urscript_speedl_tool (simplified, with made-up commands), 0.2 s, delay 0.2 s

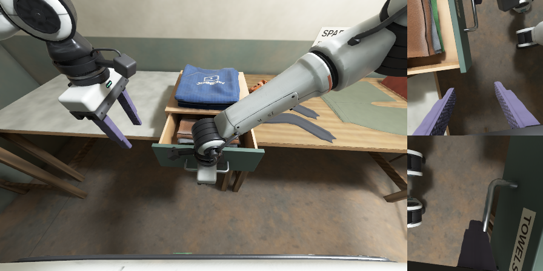R 12 465 219, 1 99 15, 6 -15 99, 0. L -204 280 259, 0 100 9, -7 9 -99, 71. Base. Head 0 49. Camera 1333, 0 75 66, 100 0 0

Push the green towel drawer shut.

right: speedl(in_tool([-0.001, 0.095, 0.017, -0.09, -0.01, 0.04]), a=5)
right: rq_move(255)
left: speedl(in_tool([0.000, 0.000, 0.000, 0.00, 0.00, 0.00]), a=5)
left: rq_move(114)
set_base([0.000, 0.000, 0.00])
set_head([0.00, 0.00])
